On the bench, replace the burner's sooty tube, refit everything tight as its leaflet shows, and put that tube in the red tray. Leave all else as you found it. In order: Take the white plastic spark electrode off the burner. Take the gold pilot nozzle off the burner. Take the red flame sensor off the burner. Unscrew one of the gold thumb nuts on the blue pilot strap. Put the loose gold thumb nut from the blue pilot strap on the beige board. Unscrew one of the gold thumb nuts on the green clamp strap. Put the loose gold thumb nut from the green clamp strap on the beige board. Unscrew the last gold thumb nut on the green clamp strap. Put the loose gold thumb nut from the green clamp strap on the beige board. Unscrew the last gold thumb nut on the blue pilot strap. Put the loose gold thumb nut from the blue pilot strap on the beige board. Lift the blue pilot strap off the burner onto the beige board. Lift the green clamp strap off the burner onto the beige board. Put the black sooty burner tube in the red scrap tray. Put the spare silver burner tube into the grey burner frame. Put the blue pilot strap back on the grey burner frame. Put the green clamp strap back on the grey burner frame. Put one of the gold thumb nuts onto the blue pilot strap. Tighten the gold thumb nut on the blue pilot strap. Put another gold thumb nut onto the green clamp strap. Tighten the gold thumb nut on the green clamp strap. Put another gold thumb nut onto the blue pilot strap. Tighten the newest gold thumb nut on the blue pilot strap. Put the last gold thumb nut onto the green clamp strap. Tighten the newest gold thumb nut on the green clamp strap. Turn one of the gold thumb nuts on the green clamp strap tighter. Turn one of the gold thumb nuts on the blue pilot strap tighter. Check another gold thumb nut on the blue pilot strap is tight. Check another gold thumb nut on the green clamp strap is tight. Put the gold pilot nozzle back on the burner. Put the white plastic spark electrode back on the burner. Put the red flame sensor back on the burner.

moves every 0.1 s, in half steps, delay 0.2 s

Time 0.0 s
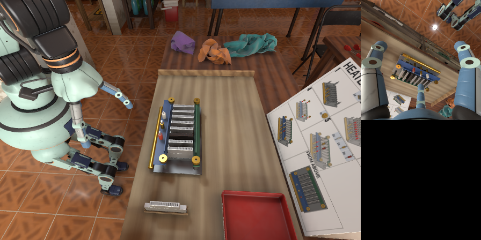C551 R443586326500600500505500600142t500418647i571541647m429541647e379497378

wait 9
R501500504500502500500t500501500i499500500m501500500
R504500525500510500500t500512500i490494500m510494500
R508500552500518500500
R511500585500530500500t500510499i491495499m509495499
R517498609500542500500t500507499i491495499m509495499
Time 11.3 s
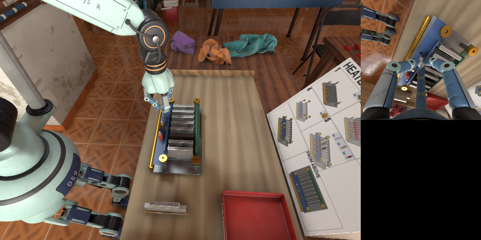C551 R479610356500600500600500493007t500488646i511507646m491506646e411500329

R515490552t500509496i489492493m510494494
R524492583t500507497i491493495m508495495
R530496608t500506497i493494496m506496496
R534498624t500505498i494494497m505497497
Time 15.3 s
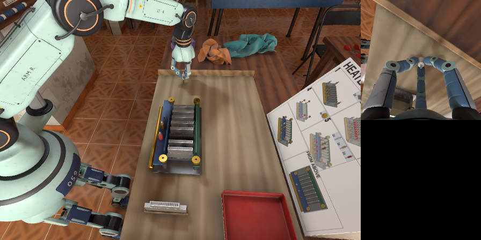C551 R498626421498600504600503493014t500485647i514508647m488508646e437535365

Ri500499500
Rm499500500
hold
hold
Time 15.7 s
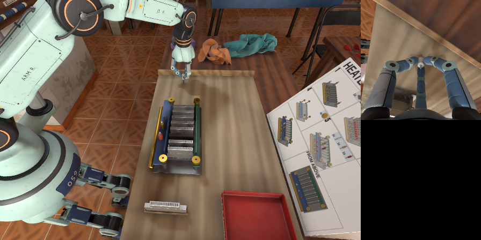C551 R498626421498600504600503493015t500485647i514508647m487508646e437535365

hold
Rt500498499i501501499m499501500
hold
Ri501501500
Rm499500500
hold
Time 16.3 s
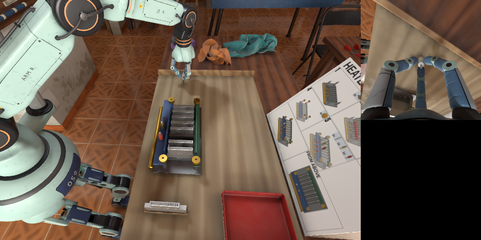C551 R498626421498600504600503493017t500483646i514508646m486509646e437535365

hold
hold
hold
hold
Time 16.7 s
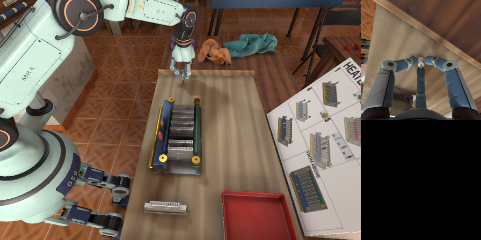C551 R498626421498600504600503493018t500483646i515509647m485508646e437535365

R500500500500498500500t500496500i503502500m497502500
R500498500
R500488500m497502500
R500478500
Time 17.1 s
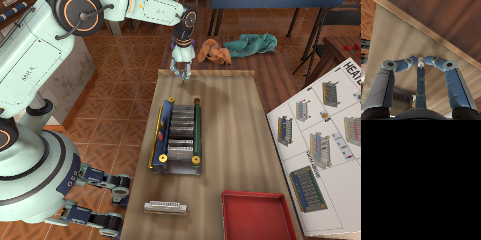C551 R498626421498600504600503494020t500482646i515509647m485509646e437535365

R500472500
R500470500
R500458500
R499446496
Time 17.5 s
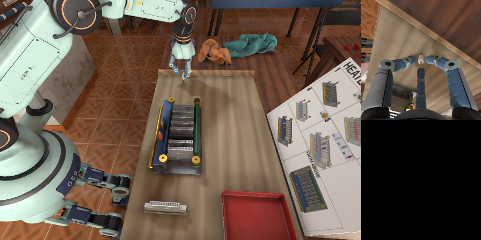C551 R498621421498600504600503494026t500479646i518510647m482511646e436534365

R494446477
R486456452
R480472418498500499500
R475486395
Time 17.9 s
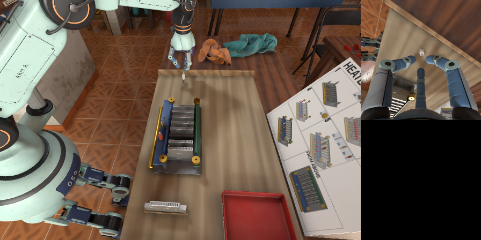C551 R498612419498600504600503494026t500479646i518511647m482511646e434529362

R470494386
R470498382498502500500
R470500382
R470500382496500501500
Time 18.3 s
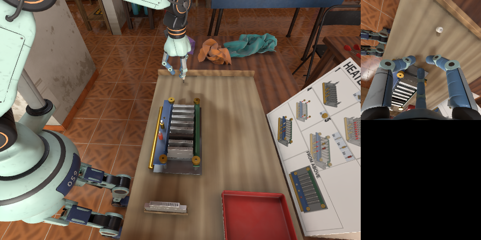C551 R492608398499600503600501494026t500479646i518511647m482511646e427515349

R471500381
R472500383496500499500
R472502385
R471506388
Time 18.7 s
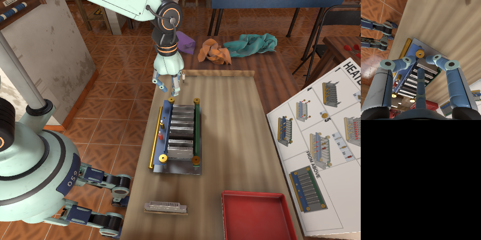C551 R486608372499600502600501493026t500479646i518511647m482511646e418505335

R478514411
R485524438
R492534467
R498538490
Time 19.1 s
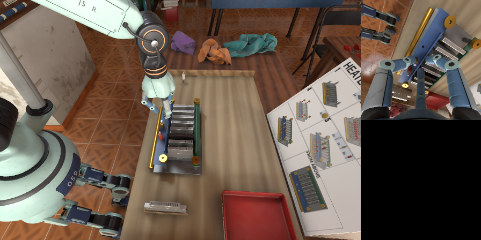C551 R479610349500600501600500493026t500479646i518511647m482511646e410500326

R502534500498500499500
R502524501
R500512500
hold
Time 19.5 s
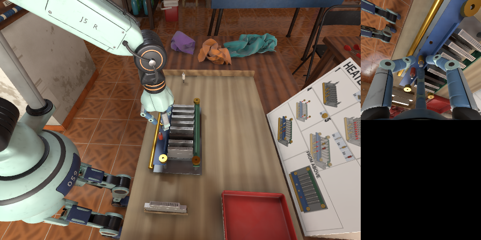C551 R479617345500600500600500493026t500479646i518511647m482511646e412501326

hold
hold
Rt500504500i496497500m504498500
hold
Rt500504500i495497500m504498500
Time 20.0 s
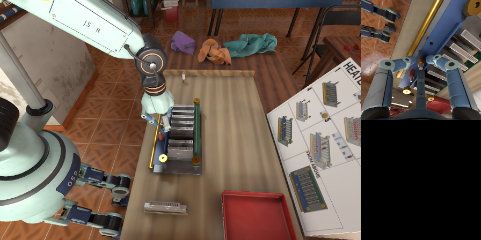C551 R479619345500600500600500493026t500479646i518511647m482511646e413501326

Rt500504500i495497500m504497500
Rt500504500i495498500m504497500
Rt500504501i495497500m504497500
Rt500504500i499500499m504498500
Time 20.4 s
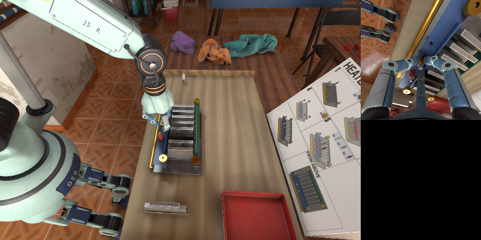C551 R479619345500600500600500493014t500484646i513507647m487508647e413501326

Rt500501499i497498498m502499499
R500502500t500510495i485491491m513493492
Rt500517490i475486483m522487484
Rt500518490i475486483m522487484
hold
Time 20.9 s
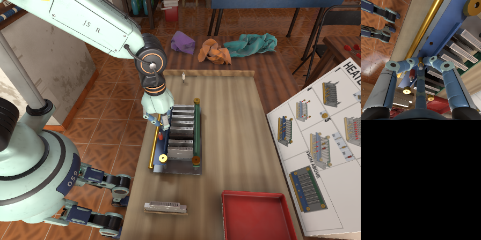C551 R479619345500600500600500493010t500487646i511506647m489506647e413501326

R498498500
R498494500
R500488500
R500480500t500519488i474485480m525486481
R500472498t500522486i472484477m528485478
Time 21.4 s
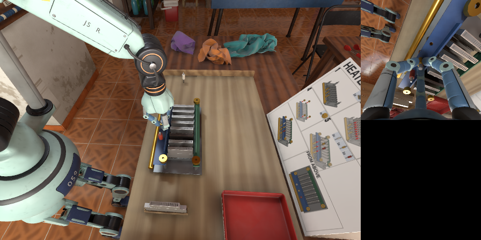C551 R478619345500600500600500493008t500488646i510506647m490505646e413501326

R500468498t500524484i469482474m530484475
R498468500
R500472500t500521487i472483477m527485478
R500480500t500516491i477486484m522488485
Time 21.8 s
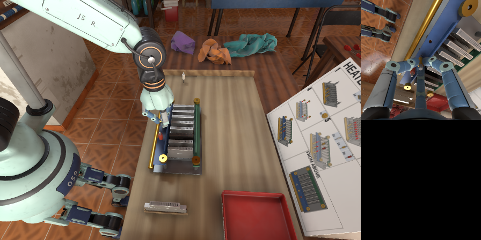C551 R478614345500600500600500493007t500488645i510506646m490506646e411500326

hold
hold
hold
R512494526t500512494i482490489m517491490
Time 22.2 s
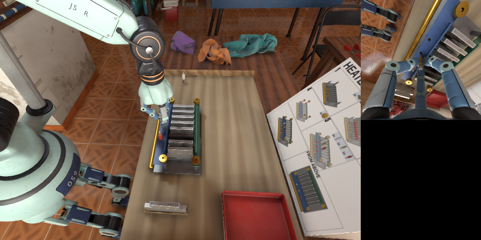C551 R478610345500600500600500493007t500488646i510506647m490506646e408499325

R527490553t500508496i486492492m513494493
R543492584t500506497i489494494m510495495
R552496607t500505498i491495496m508496496
R558500620t500504498i493496496m507497496
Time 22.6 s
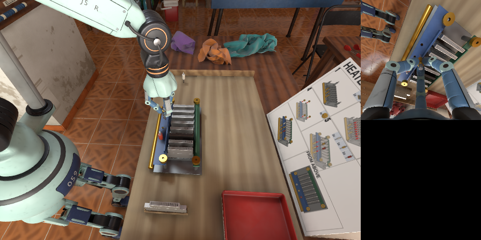C551 R482608352500600500600500493008t500487646i510506647m490506646e411500327

R560500621m507498497
R560500621i493496496m506498497
R560502621t500504498
R560510621t500503499i494497497m505498498
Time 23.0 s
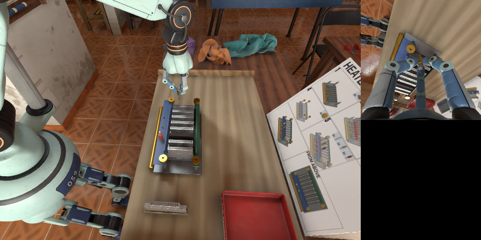C551 R497608381500600499600500493009t500486646i511506647m489506646e427513342

R556522614
R541548587i495497498m504499498
R528570555
R514566525502500500500t500503499
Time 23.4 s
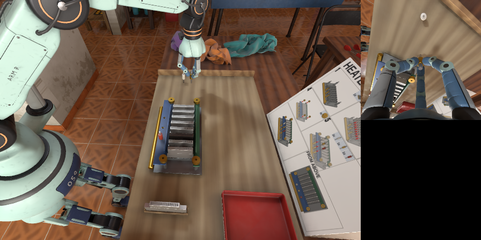C551 R508611404499600499600500493010t500486646i511506647m489506647e437527355

R506546507
R502524500
hold
Ri495498497m503498498
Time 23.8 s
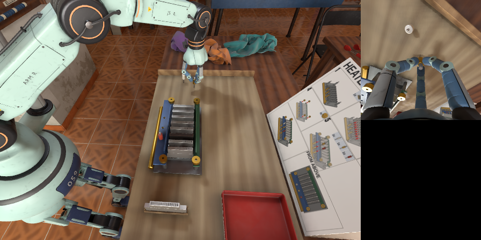C551 R510624409499600500600501493010t500486647i511506647m489506646e442538361

hold
hold
R500504498503500495500i496497498
R500506498506500492500
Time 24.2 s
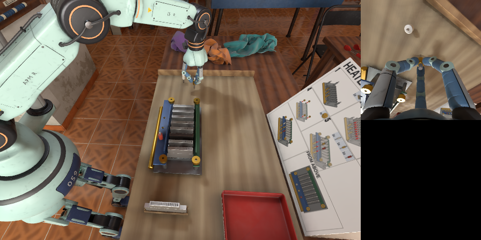C551 R510624409500600500600500493010t500486647i511506647m488506646e442538361

R500506498
R500506498
R500506500
R500506500
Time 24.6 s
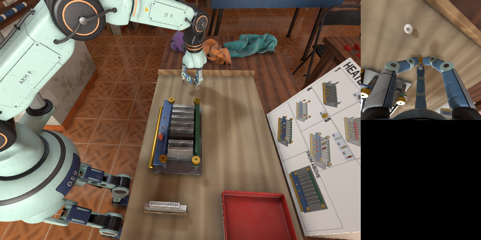C551 R510625408503600503600497493010t500486647i511506647m488506646e441535359

R500506500
R500506500
R500500500m504500499
hold
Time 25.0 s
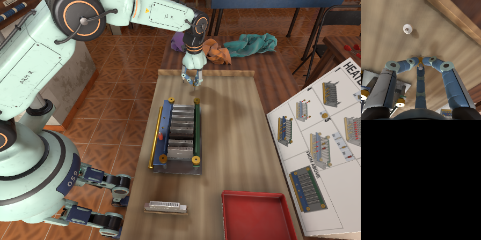C551 R510626408503600503600497493010t500486647i511506647m489506646e441535359

hold
hold
hold
hold
Rt500501499i497498499m502499499
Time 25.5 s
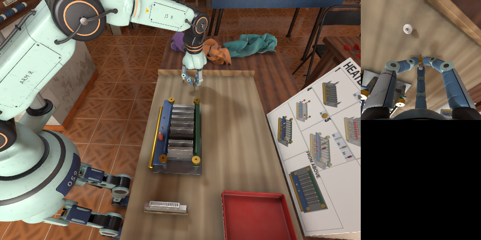C551 R510626408503600503600497493011t500486647i511506647m489507646e441535359

Rt500501500i499500500m501500500
Rt500498500i502501500m498501500
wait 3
Ri501501500
hold
hold
